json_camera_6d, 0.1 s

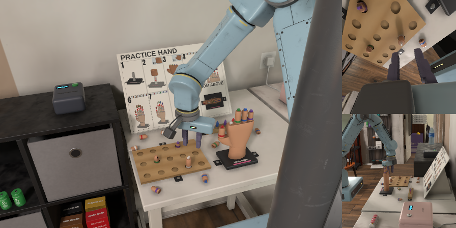R 49 82 850, 3 86 52, 93 16 -32, 28. Base. Camera 608, -3 -86 -51
{"arm": {"position": [0.049, 0.082, 0.850], "rotation": [0.360, -0.493, 0.792, 0.932, 0.160, -0.325], "gripper": 0.028}, "base": [0.000, 0.000, 0.000]}

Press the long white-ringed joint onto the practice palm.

{"arm": {"position": [0.041, 0.106, 0.862], "rotation": [0.319, -0.500, 0.805, 0.947, 0.138, -0.290], "gripper": 0.028}, "base": [0.000, 0.000, 0.000]}
